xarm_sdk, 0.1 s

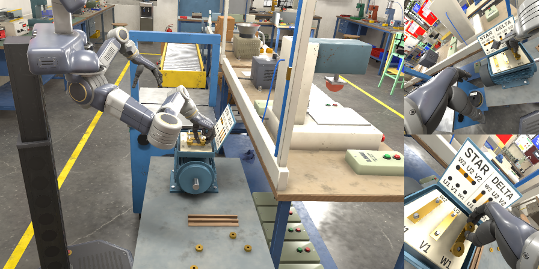R 532 -146 994, 0 1 -100, 99 -16 -1, 19, tips 15 30 124, 23 63 125, 6 64 125, -10 43 56, -22 42 51. L 351 87 1182, 0 0 -100, -100 0 0, 96, tips 15 12 123, 21 -106 124, 4 -106 125, -13 -107 122, -28 -104 102. Base. Camera 10 -1350 1631, 36 83 -42, 93 -37 5
right.set_servo_cartesian([531.6, -145.9, 994.1, -179.6, -0.6, 80.6])
right.set_gripper_position(165)
right.move_thumb(15.0, 30.0, 123.9)
right.move_index(23.5, 63.0, 124.8)
right.move_middle(6.5, 64.3, 124.6)
right.move_ring(-10.5, 43.4, 55.7)
right.move_little(-22.0, 41.6, 50.9)
left.set_servo_cartesian([351.1, 87.4, 1182.0, 179.9, 0.2, -90.0])
left.set_gripper_position(850)
left.move_thumb(15.0, 12.0, 123.1)
left.move_index(21.1, -105.6, 124.2)
left.move_middle(4.0, -106.2, 125.3)
left.move_ring(-12.6, -106.9, 121.5)
left.move_little(-28.2, -104.4, 102.2)
base.move(0.0, 0.0, 0.0)

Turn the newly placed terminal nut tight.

right.set_servo_cartesian([531.5, -146.0, 993.4, -179.4, 0.1, 53.6])
right.set_gripper_position(36)
right.move_thumb(17.0, 42.0, 120.9)
right.move_index(22.5, 58.0, 123.8)
right.move_middle(5.5, 58.3, 122.6)
right.move_ring(-10.7, 43.7, 55.4)
right.move_little(-21.5, 41.6, 50.9)
left.set_servo_cartesian([351.3, 88.1, 1181.8, 179.9, 0.1, -90.0])
